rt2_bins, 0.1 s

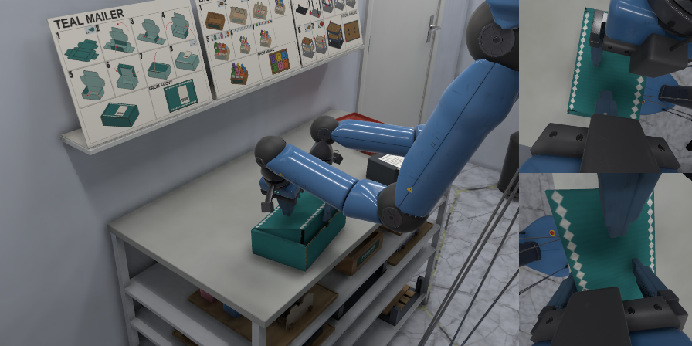R 505 45 104, 4 17 -98, 99 12 6, 94. L 520 123 136, 6 -41 -91, -99 -13 0, 0. Base. Camera -114 1022 840, 55 -68 -48, -78 -63 0

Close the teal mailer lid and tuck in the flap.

0 130 129 132 129 119 130 0 126 127 126 128 128 128 255 128 128 128
